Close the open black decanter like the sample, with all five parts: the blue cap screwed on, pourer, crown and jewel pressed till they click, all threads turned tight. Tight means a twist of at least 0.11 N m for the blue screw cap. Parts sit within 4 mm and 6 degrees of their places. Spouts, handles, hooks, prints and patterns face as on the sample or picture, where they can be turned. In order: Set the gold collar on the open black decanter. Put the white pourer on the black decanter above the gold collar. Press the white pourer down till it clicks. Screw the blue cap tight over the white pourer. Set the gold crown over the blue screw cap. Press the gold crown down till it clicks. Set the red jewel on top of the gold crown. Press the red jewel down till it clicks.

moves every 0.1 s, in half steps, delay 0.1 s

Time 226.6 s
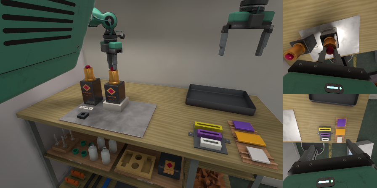C525 R584522376500600500599500488110e604441288 L464547431500600500575500433025e378469402

L498500497
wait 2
L496500498499500498510
L498500497499500498508
L498498497500500500500
hold
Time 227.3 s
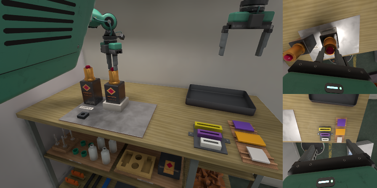C525 R584522376500600500599500488110e604441288 L464548431500600500575500433033e378469402

L497496499
L497490499
L497482499
L498476497
L498478497
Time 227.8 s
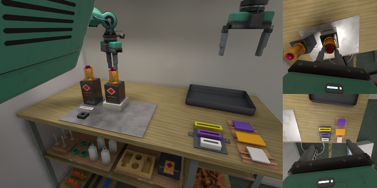C525 R584522376500600500599500488110e604441288 L464545431500600500575500433033e377468402

L499486498
hold
hold
L496498498
L496498498500500500473
hold
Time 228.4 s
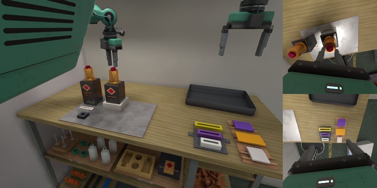C525 R584522376500600500599500488110e604441288 L464543431500600500575500433033e377467402

hold
hold
hold
L498504497
L498510497
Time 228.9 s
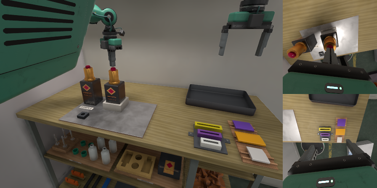C525 R584522376500600500599500488110e604441288 L464544431500600500575500433003e377467402

L496518498
L497522499
L496530498
L496536498
L496542498
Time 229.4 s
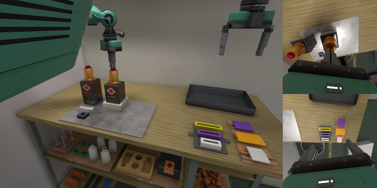C525 R584521375500600500599500488110e604441289 L464545431501600501575500434003e378468402

L496546498
L496548498
L496546498
L496532498
L496516498
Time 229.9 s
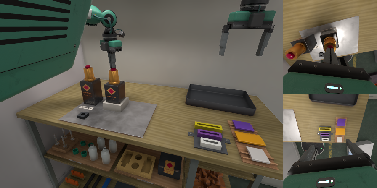C525 R584522375500600500599500488110e604440289 L464545431500600501575500433003e378469402

L496498498
L496482498
L498478497
hold
L497494495
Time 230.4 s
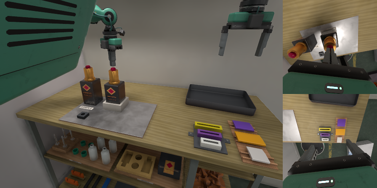C525 R584522376500600500599500488110e604441288 L464542431500600500575500433003e377467402

hold
hold
hold
hold
L499500498
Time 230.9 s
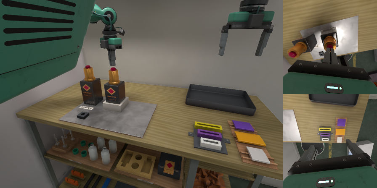C525 R584522376500600500599500488110e604441288 L464542431500600500575500433003e377467402

hold
hold
hold
L496484498500500500540
L494464494500500500540
L483442485500500500540e484464501
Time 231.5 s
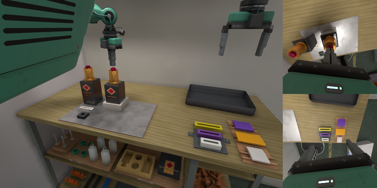C525 R584522376500600500599500488110e604441288 L464541431500600500575500433015e377465402

L472430471500500500534e467458497
L454430454e445454492
L440442439
L440456439
L449468447
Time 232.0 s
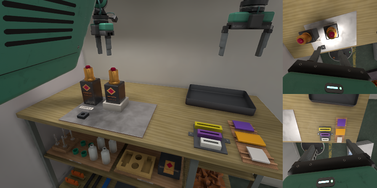C525 R584522376500600500599500488110e604441288 L454525420500600500575500433060e362454400

L460482459
L473490472
L486494485
hold
hold
